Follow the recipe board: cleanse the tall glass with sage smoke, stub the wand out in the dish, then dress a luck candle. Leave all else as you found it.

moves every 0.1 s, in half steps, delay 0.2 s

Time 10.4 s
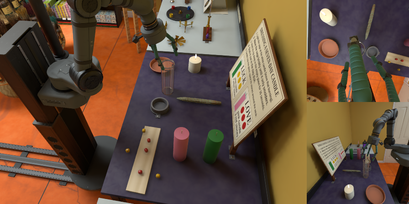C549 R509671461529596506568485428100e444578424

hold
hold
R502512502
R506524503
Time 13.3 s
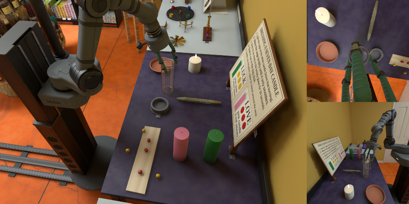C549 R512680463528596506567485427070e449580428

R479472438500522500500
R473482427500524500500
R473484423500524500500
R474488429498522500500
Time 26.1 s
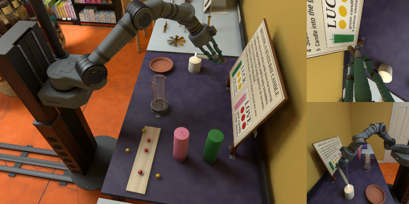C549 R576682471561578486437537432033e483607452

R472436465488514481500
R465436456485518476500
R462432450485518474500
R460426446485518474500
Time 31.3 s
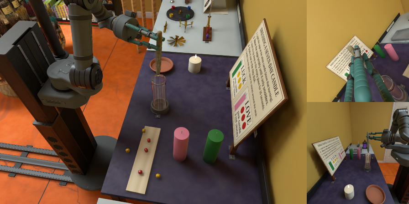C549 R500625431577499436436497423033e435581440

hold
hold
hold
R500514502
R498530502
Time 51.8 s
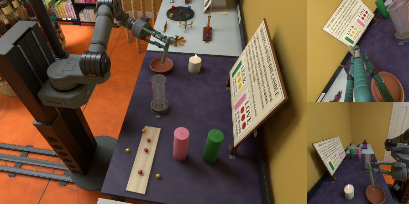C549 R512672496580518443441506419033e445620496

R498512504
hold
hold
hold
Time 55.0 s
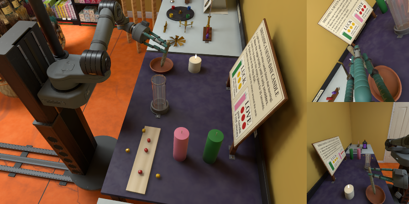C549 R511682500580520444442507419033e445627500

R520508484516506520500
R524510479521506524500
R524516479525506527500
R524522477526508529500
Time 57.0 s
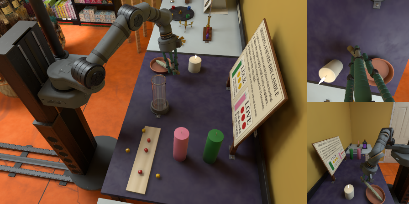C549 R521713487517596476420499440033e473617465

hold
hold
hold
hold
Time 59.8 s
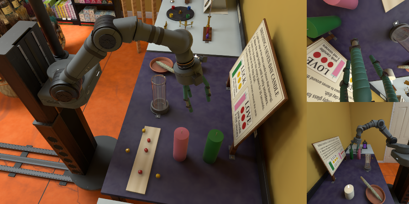C549 R540680398526596493404526508085e462596402

R529472398505528506500
R529476406504524504500
R529482416502522504500
R522490431500518504500
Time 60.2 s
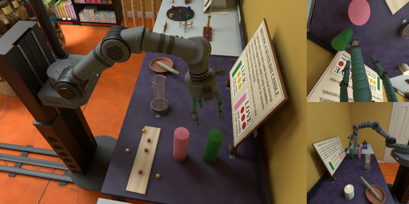C549 R545673376521598493407522529085e471600393

R520498445500514502500
R514508462498508500500
R510512479498504500500
R505508489
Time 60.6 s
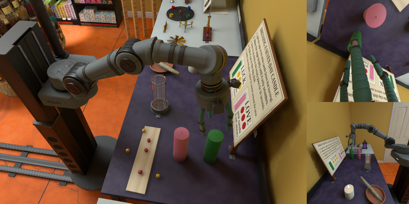C549 R550672362518598493411519540085e481608388

hold
hold
hold
R504514500500502500500
R506530497
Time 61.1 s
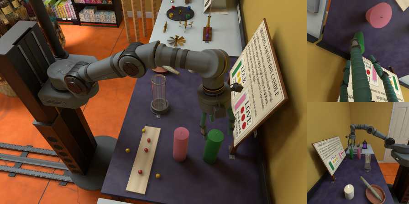C549 R551674360517598492411519541085e484611387

R508534497e501518492
R506528497
R504522498
R504518500
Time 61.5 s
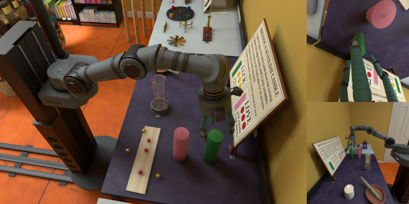C549 R552678360517598492411519542085e484613386

R502510500
hold
R500500498
R500500500500500500460
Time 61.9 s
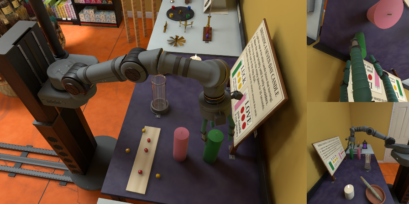C549 R552682360517598492411519542085e484615385

R500500500500500500460
R500500500500500500460
R500500500500500500464
hold
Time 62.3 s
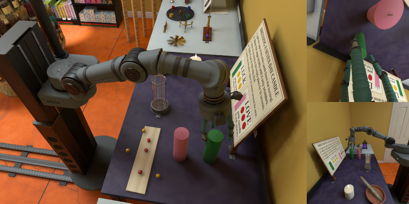C549 R552682360517598492411519542080e484615385

hold
R502500500
hold
hold
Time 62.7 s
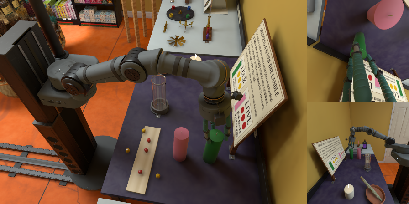C549 R552682360517598492411519542058e484615385

hold
R498484502
R495468507500498498500
R482450518500496498500
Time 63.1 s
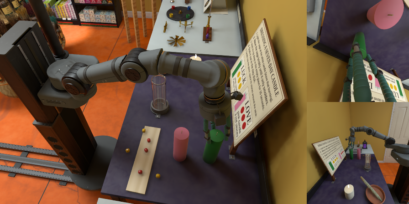C549 R552682359517598492411519542057e485615385

R465438532500492498500
R451438548500488498500
R444446559500486498500
R441452565500484500500
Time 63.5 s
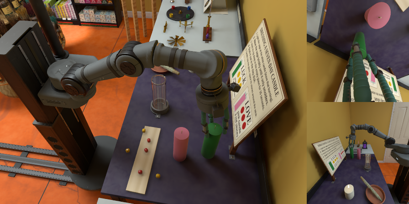C549 R549674363518598492410520539057e479608387

R441452565500484500500
R445452567500482500500
R447448568500480500500
R453442568500480500500
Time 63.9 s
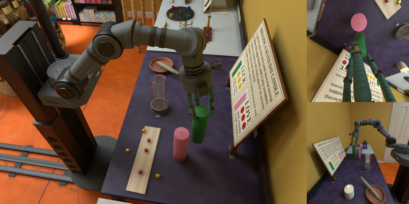C549 R537663376520598493407522528057e464594392

R459436565500482500500
R463434563500484500500
R463432563500484500500
R463432561500484500500
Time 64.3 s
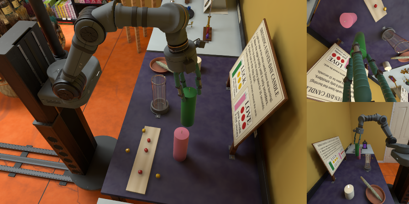C549 R528653389522598495404522516057e452585398

R461432561500484500500
R459434561500484502500
R457438565502482502500
R456448570502480502500
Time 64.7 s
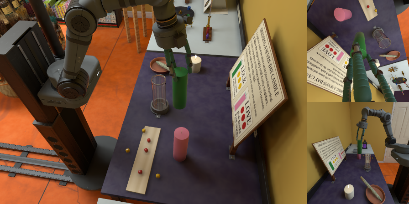C549 R519637404522598497403522503057e445580403

R452456572502478502500
R454470570502478502500
R457484567502480502500
R464498556502484502500
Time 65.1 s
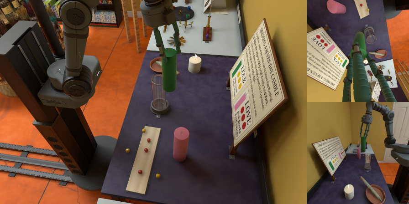C549 R509626418521598501403521489057e441578408

R471506546502486504500
R479510531
R488510517500496502500e496504496
R495504507500498500500
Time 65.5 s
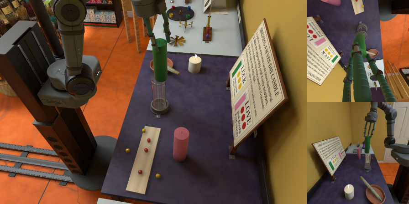C549 R502625429520598504404520478057e436576410

hold
hold
R500498500
R500500500
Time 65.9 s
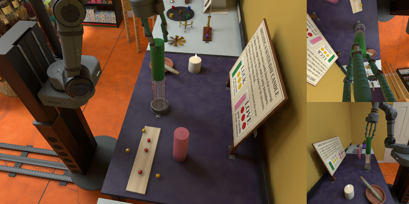C549 R500627433518598505405519475057e435577410

R500506500
R500514502
R500518502
R498518500
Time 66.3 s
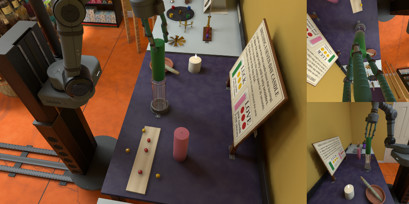C549 R500628433518598505405519475057e435577410

R498520498
R498526500
R500542500
R500556500
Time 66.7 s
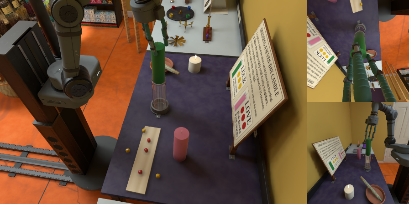C549 R500632433519598505405519475057e434577409

R498566500
R498570498
R498570498
R498568500
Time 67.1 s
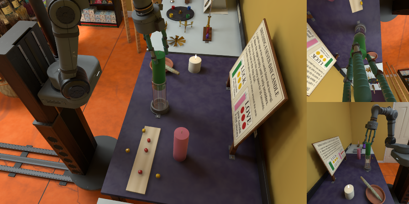C549 R500644433519598505405519475057e432577407

R498570500500500500500
R498566500
R498554500
R498544500
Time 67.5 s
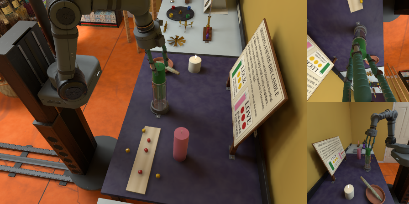C549 R500660433519598505405520475057e432578407

R500530500
R500518500
hold
hold
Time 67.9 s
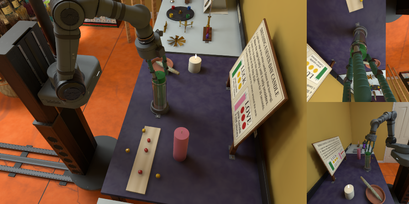C549 R500670433519598505405520475057e435579408

hold
R498500498500498500510
hold
R500498500500500500500
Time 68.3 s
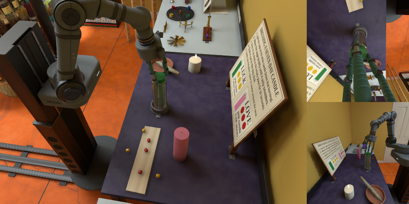C549 R500672433519598505405519475057e435579408

hold
hold
hold
hold
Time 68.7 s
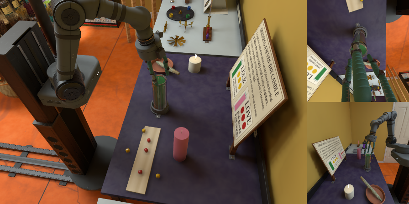C549 R500672433519598506405520475068e435579408

hold
R500492500
R500480498
R497472488498498498500
R491476471494492497500
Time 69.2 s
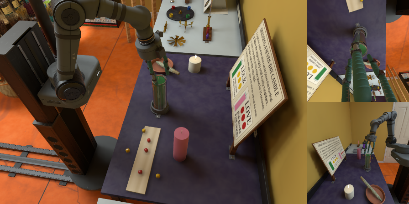C549 R500671433519598505405519475068e435579408

R484490449487484495464
R480508434481478496500
R480528430479476496500
R480546434477474497500
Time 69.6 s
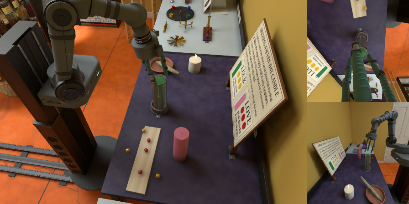C549 R497667425521598501408520466065e430577405

R483562444476474499500
R487578453476474503500
R488584463477474507500e536520514
R485582472477476511500
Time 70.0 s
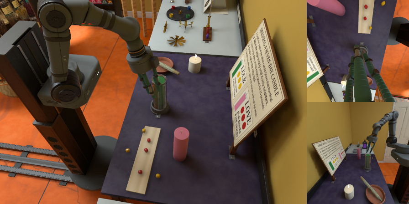C549 R493678412524597489417514445033e427577403

R473580475479478512500
R463576478481478512500
R457570477483480512500
R457562477485484512500
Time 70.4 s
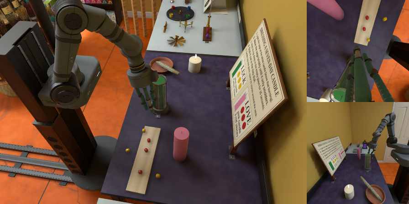C549 R490694406519596478427500432032e436582407

R463552480489488509500
R472544483493492507500
R482536486496494504500
R493526489
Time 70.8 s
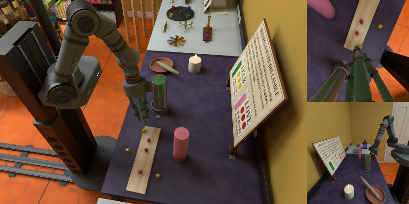C549 R480709401514594470437485424032e443587412

R499516494
hold
hold
hold
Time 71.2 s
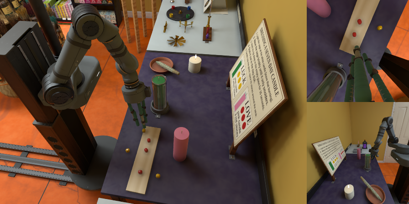C549 R479714399513594469439483423032e445591413

hold
R500514496
R501528492
R501530490
R503526492
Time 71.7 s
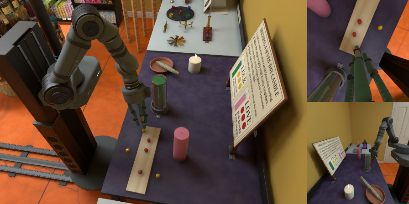C549 R479715399513594469439483423032e446592413

R503522494
R504516496
R502508496
R500504498498500500479
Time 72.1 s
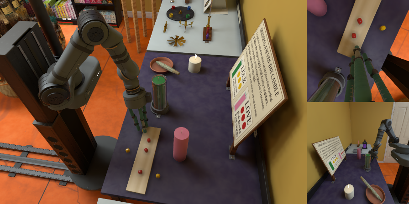C549 R479721397513594469439483423032e449597413

R500504498
hold
R498504496
hold
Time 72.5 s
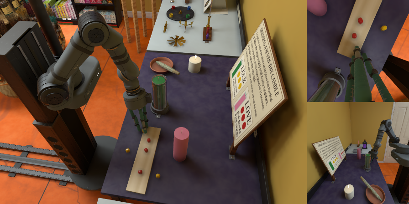C549 R479722397514594469439483422027e449598413

hold
hold
R500502498500500500493
R500502498500500500504
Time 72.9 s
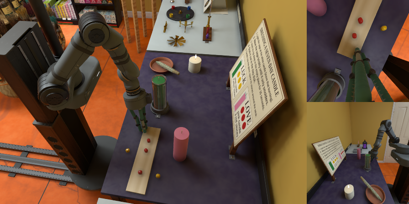C549 R479722397513594468439483423016e449598413

hold
hold
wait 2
R498486504
R497468510502500500500
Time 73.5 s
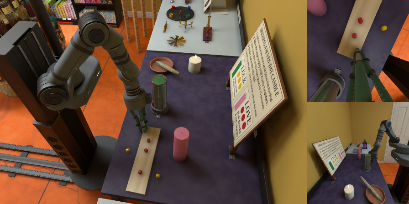C549 R479722396514594468439483423016e449598413

R500446518506500497500
R503430524509500493500
R510412531513500490500
R514402537517500490500
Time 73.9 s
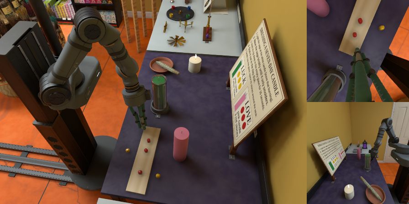C549 R479716399515594470439485422016e445592412

R519400540517498492500
R521402544513498494500
R522404548512500499500
R520406550511502505500
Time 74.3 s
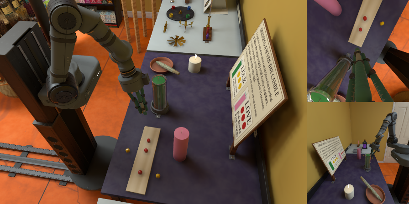C549 R482696406522596481439499421016e430580406

R523410556512502513500
R525420562512502521500
R530442567513502523500
R534464567512504521500
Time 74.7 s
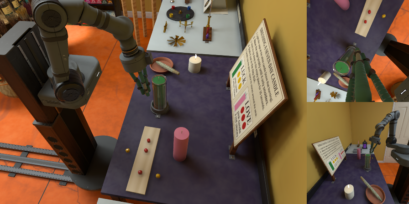C549 R486675416520597489438504421016e424577403

R531484557510504517500
R525498545508502513500
R517508528505502507500
R510514515502502504500
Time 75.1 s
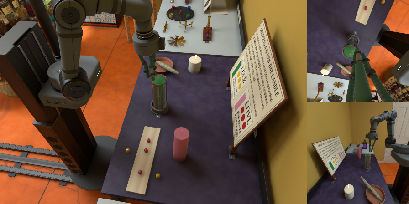C549 R492666428506600497436502423016e436578410

R503510506
R500504502
hold
hold
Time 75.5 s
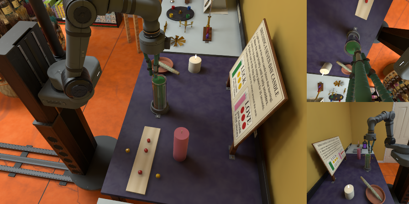C549 R495668434500600500435500424016e442580412

R502508500
R504516500
R504518502
R502516502500498500500
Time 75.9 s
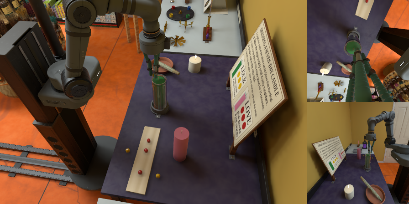C549 R495669434500600500435500424016e442580413

R500514500
R500510500500500500510
R500506500500500500506
R500502500500500500500
